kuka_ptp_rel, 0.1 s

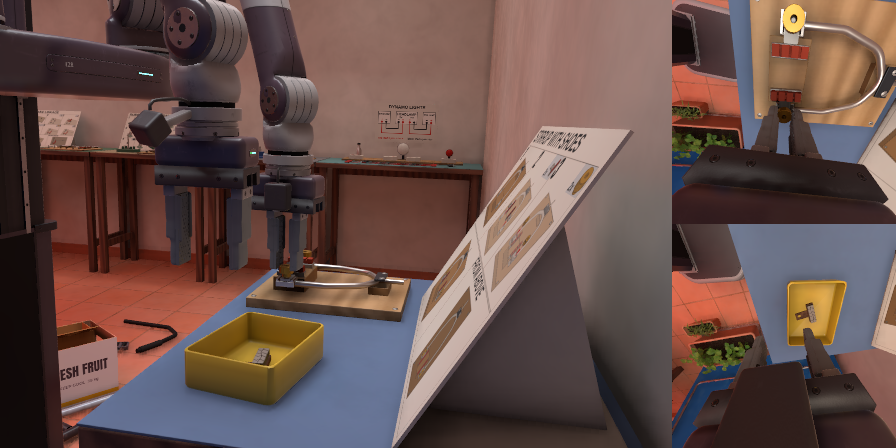R joints 7 39 42 78 0 21 -104, 452 -238 123, 0 0 -100, 99 12 0, 54. L joints -28 59 29 69 0 23 -61, 446 -16 65, 0 0 -100, 100 2 0, 19. Torso joints 901. Base. Camera 764 -759 267, -31 93 -18, 95 32 3

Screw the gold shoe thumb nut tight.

L: PTP_REL {A1 0.09, A2 -0.01, A3 0.05, A4 -0.05, A5 0.11, A6 0.06, A7 -12.07}
L: GRIP(0.4)
